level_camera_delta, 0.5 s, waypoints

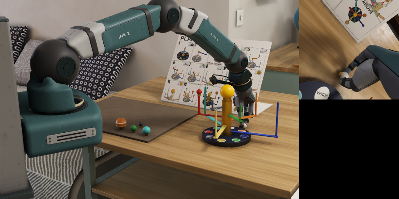R 315 533 1468, -7 96 -28, 59 26 76, 6, tips 15 31 124, 16 60 126, 7 44 67. Base. Camera 1372, -1 29 96, 100 3 0

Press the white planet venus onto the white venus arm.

R503476505501500500494t501510498i501492498m500500496 B500500500
